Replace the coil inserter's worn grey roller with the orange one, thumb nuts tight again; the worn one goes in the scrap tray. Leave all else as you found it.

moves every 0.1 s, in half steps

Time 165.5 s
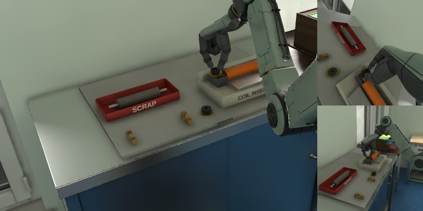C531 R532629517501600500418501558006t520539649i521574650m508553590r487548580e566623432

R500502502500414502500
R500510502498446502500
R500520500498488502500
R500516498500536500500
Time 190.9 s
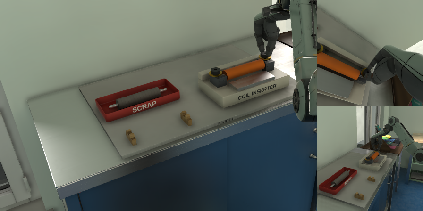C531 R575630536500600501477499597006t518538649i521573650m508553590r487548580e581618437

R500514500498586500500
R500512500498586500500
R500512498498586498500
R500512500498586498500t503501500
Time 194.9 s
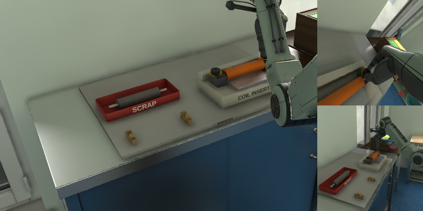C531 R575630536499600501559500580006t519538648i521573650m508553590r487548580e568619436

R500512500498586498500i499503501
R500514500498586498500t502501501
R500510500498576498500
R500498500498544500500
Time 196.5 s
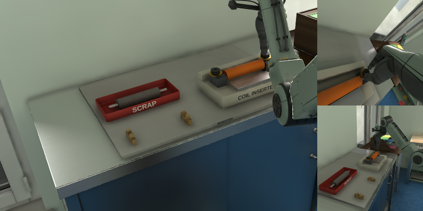C531 R575628536501600500542500591006t520539649i521574650m508553590r487548580e569619436

R500500500500416502500
R500500500500416502500
R500500500500416502500
R500500500500416502500
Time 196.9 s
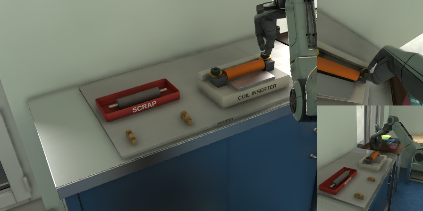C531 R575628536502600500470501596006t520539649i521574650m508553590r487548580e579619437

R502500500500416502500
R502498500500416502500
R500498500500418502500
R500500500500422502500
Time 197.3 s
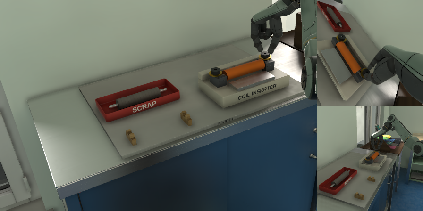C531 R575628536501600500424501565006t520539649i521574650m508553590r487548580e587609445

R500502500498430502500
R500510500498458502500
R500520500500492502500
R500516498500530500500
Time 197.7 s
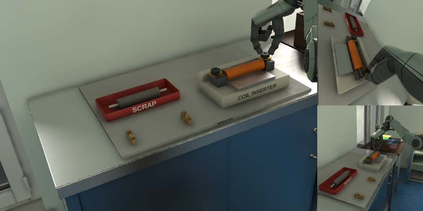C531 R575630536500600500408500540006t520538649i521573650m508553590r487548580e589601450

R500512498500560500500
R500514500500574500500
R500514500498580500500t501501500
R500512500498584500500
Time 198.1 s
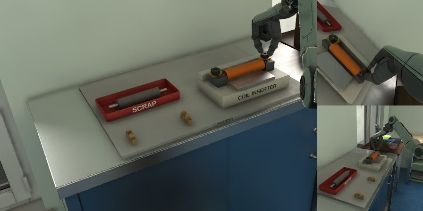C531 R575630536500600500444500583006t519538649i521573650m508553590r487548580e585613441

R500512500500586500500
R500512500500586500500
R500512500500586500500i500501501
R500512500498586498500
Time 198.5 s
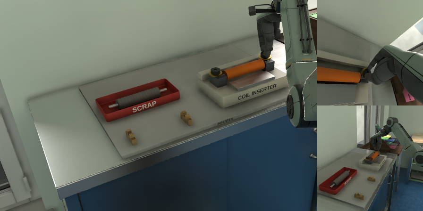C531 R575630536499600501505499600006t519538649i521573650m508553590r487548580e577621435

R500512500498586498500t502502500
R500514500498586500500
R500514498498586500500i499502500
R500514500498586498500
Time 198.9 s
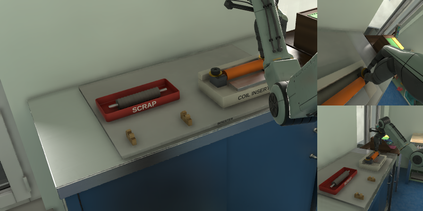C531 R575630536499600500558500581006t519538649i521573650m508553590r487548580e567619437

R500514500498586498500t502502500
R500512500498586498500t502503500
R500504500498564498500
R500492500500528498500
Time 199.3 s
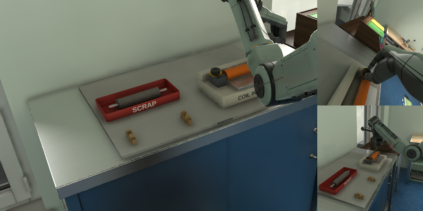C531 R575630536500600500593500536006t519539649i521574650m508553590r487548580e560610444

R500488500500486500500t502502499
R502492498500446500500
R502496498500422500500t499499500i500499500
R500498498500416500500t498498500
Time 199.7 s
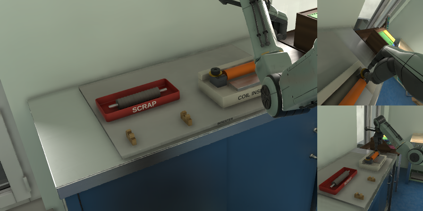C531 R575628536500600499576500565004t521541648i521574650m508553590r487548580e564615440

R500500500502416500500
R500500502502416500500t499499500
R502498500500416502500
R502500498500418502500
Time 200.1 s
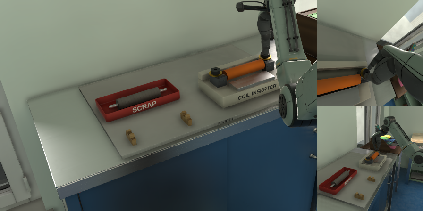C531 R575628536501600499521501598005t519539649i521573650m508553590r487548580e573620436

R500500500502418502500
R500500500502416502500
R502498500500416502500
R502498500500416502500
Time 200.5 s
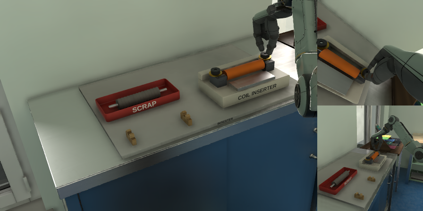C531 R575629536502600500458501591005t519539649i521573650m508553590r487548580e582617438

R500498502500418502500
R500498500498422502500
R500498500498424502500
R500504500500436502500
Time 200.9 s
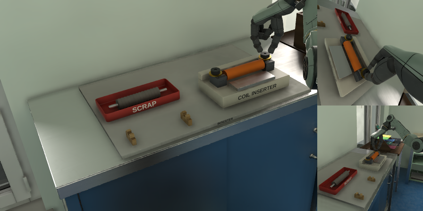C531 R575629536501600500410501544005t519539649i521573650m508553590r487548580e588604448

R500516500500466502500
R500520498500504500500
R500514498500542500500
R500514498498564500500
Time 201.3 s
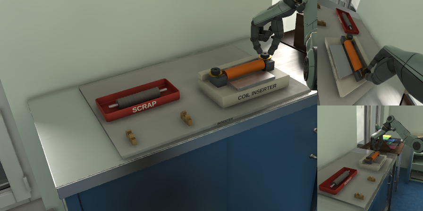C531 R575630536500600501416500554005t518539648i521574650m508553590r487548580e589605448

R500514500498574500500
R500514500498582500500
R502512498500586500500t502500500
R500512498500586500500i500501500
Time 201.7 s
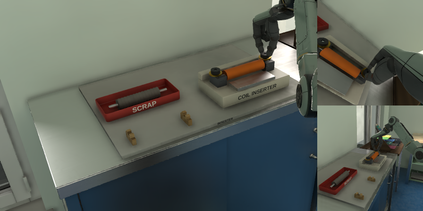C531 R575630536500600501462499593006t518539648i521574650m508553590r487548580e583617438

R500514500498586500500t503500501
R500512500498586500500
R500512498500586498500
R500512500500586498500
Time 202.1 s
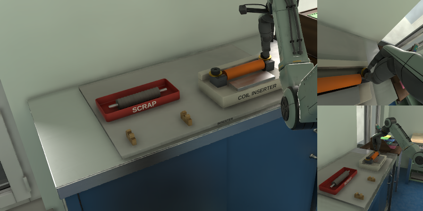C531 R575630536500600501526499597006t519539649i521574650m508553590r487548580e574621434

R500514500498586500500
R500514500498586500500t502500500
R500512500498586498500
R498514500498588498500
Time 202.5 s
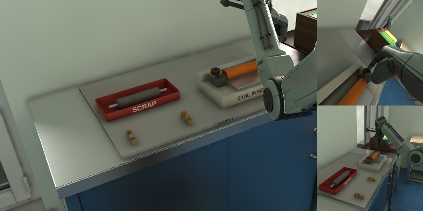C531 R575630536499600500579501561006t519538649i521574650m508553590r487548580e565616439

R498512500500584498500
R500502500500554498500i499500500
R500490502
R500488500
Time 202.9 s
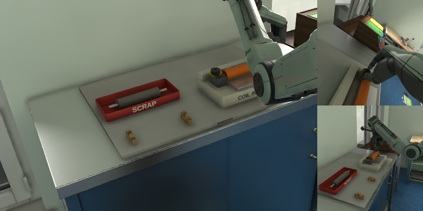C531 R575629536500600500594500533006t521539649i521574650m508553590r487548580e560609445

hold
Rt499500499
Rt499500500
R500500502500498500500
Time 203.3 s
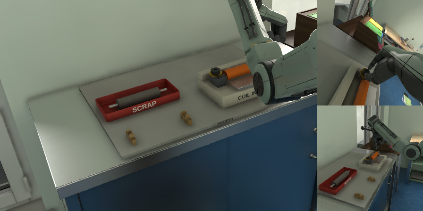C531 R575628536500600500594500533006t520539649i521574650m508553590r487548580e560609445

R502500502500470500500t499500500
R502500500500436500500
R500500498500422500500
R500498498500418500500
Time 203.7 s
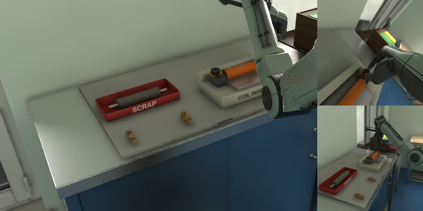C531 R575628536500600500569500573006t520539649i521574650m508553590r487548580e564615440

R500500498500416500500
R500502500500416500500
R502500500502416502500
R502500500502416502500
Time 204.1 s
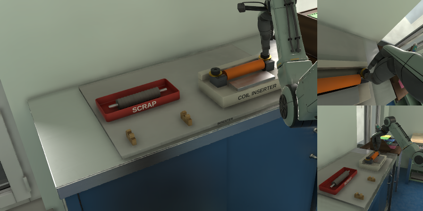C531 R575629536501600500511500599006t520539649i521574650m508553590r487548580e573620435

R502500500500416502500
R500500500500416502500
R500498500500416502500
R500498500500416502500
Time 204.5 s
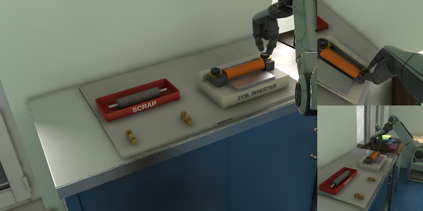C531 R575629536501600500448501586006t520539649i521574650m508553590r487548580e582616439

R502498500500416502500
R502500500500420502500
R500500500500424502500
R500506500500442502500
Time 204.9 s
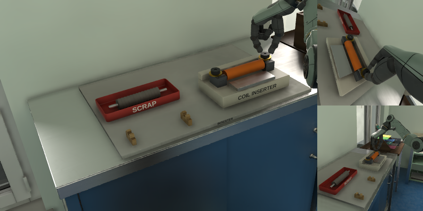C531 R575629536500600501409500542006t520539649i521574650m508553590r487548580e589604448

R498516500500474502500
R498520498498512500500
R500512498498546500500
R500512498500568500500
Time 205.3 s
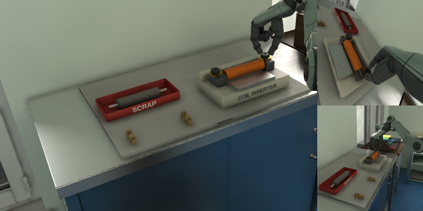C531 R575630536500600500417500556006t518539648i521574650m508553590r487548580e589605447

R500514500500578500500
R500512500498582500500t502500500
R500512500498584500500
R500512500500586500500
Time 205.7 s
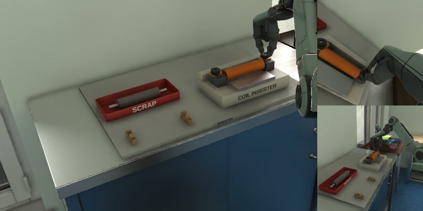C531 R575630536500600500465500594006t518538648i521573650m508553590r487548580e582617438

R500512498500586500500i500500501
R500512498498588500500t501503500i500498500m500500499r500500499
R500512500498586498500t502506499i501495499m500500496r500500496
R500514500498586498500i501495498
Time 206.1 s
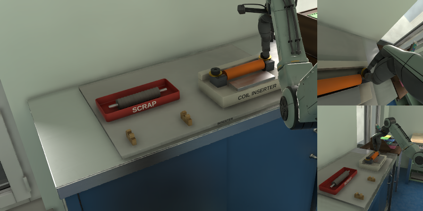C531 R575630536500600500529500596005t519539649i521572650m508553587r487549578e573621434

R498512500500586500500t501505499m500500496r500500496
R498512500500586500500t501504499i500498499m500500496r500500497
R500512500498586498500m500500496r500501497
R498512500498584498500t502505499i500496500m500500497r500501497
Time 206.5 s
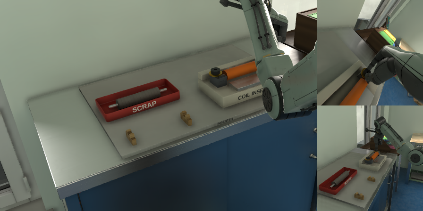C531 R575630536499600501581500559005t518539648i521572649m508553583r487549574e564616439

R498510500498578498500t502507498i500494499m500500497r500501497
R500500500498548500500t503508498m500500496r500501497
R500490500498512500500t502506499i501495499r500501497
R500490498500470498500t501501500i500498499
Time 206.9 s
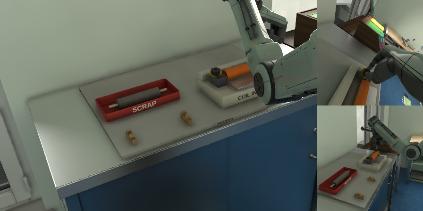C531 R575629537500600500592500538000t519544647i522569649m508553579r486550570e560609445

R500492498502436498500t500499501i500499500m500500501r500500501
R500498498500422500500t500494501i499505501m500499506r500499507
R500498500500418500500
R502500500500416502500t500496501r500499507
